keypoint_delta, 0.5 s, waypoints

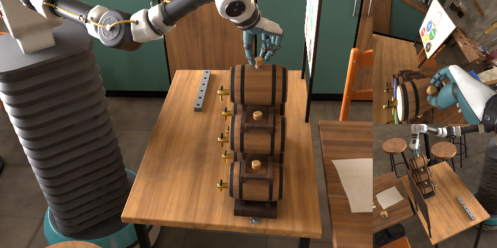R 139 511 931, -1 100 1, 78 0 62, 30, tips 15 24 124, 24 69 125, 6 69 125, -10 40 62, -22 40 57. Base. Camera 918, -6 60 79, 100 10 0

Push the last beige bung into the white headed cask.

R499482501506500501498500494t500505500i500496500m500495500r500500503l501499503 B500500500
